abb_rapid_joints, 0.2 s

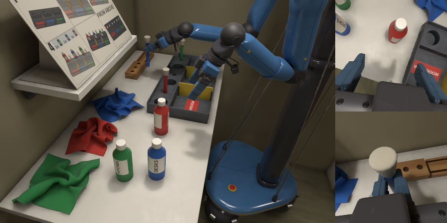R joints -22 10 90 -26 -47 31, 653 -58 177, 84 0 -54, 0 -100 0, 17. L joints 30 -18 144 9 -100 -17, 358 336 234, 46 8 -88, 17 -99 0, 94. Torso joints 767. Base. Camera 275 1080 704, 18 -77 -62, -97 -25 3
T_ROB_R: MoveAbsJ [-22.3,9.6,90.3,-25.8,-47.3,30.7], vmax, fine, tool0;
T_ROB_R: g_MoveTo 16.6;
T_ROB_L: MoveAbsJ [30.3,-17.8,143.9,9.5,-99.6,-16.7], vmax, fine, tool0;
T_ROB_L: g_MoveTo 94.0;
Set_torso [767.1];
Set_base [0.0,0.0,0.0];

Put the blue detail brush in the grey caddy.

T_ROB_R: MoveAbsJ [-23.8,3.6,97.4,-27.0,-49.0,32.0], vmax, fine, tool0;
T_ROB_R: g_MoveTo 0.0;
Set_base [0.1,0.1,0.0];
